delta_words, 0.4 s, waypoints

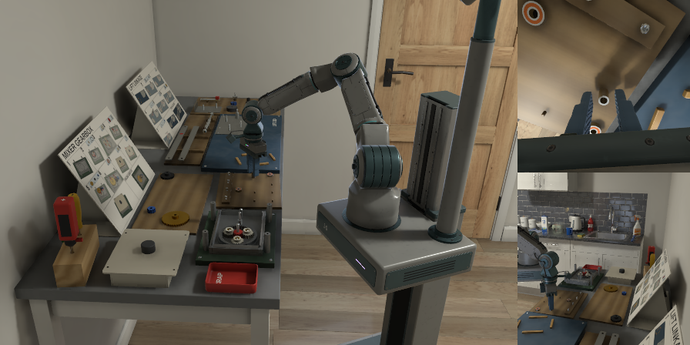R -14 806 1680, 1 100 0, -53 0 85, 27. Base. Camera 842, 0 44 90, 100 -1 0

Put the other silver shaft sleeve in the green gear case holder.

R up 3 near 2 close 27
